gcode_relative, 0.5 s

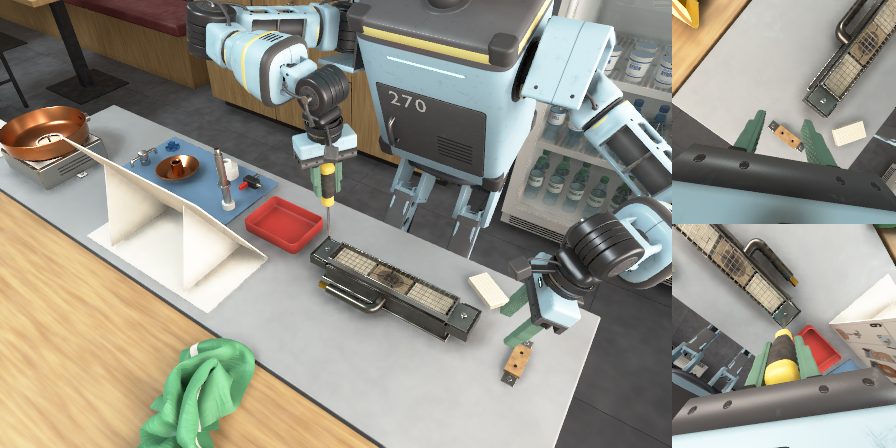R 400 -68 220, -1 1 -100, 84 -54 -1, 29. L 458 344 153, 16 -34 -93, -90 -44 1, 51. Base. Camera 1005 387 802, -60 -43 -67, -57 82 -1

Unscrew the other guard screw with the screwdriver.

T1 G91 G1 X-41.6 Y17.9 Z14.1 A-0.3 B0.1 C-31.1 S0.3
